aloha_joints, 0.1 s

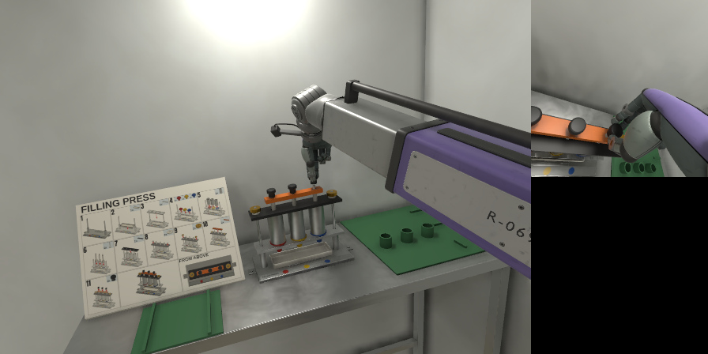R joints -15 105 158 -21 -74 35, 756 134 1114, 0 1 -100, 94 -35 -1, 16, tips 15 31 122, 24 62 123, 6 63 123, -8 28 64, -17 31 56. Torso joints 650. Base. Camera 8 356 1366, 95 -12 -29, -16 -98 -14
[-0.256, 1.833, 0.158, -0.359, -1.299, 0.613, 0.17, 0.015, 0.031, 0.122, 0.024, 0.062, 0.123, 0.006, 0.063, 0.123, -0.008, 0.028, 0.064, -0.017, 0.031, 0.056, 0.650, 0.000, 0.000, 0.000]

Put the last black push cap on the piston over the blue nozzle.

[-0.258, 1.824, 0.156, -0.361, -1.291, 0.617, 0.02, 0.016, 0.047, 0.117, 0.023, 0.053, 0.121, 0.006, 0.056, 0.120, -0.009, 0.028, 0.062, -0.016, 0.031, 0.058, 0.650, 0.000, 0.000, 0.000]
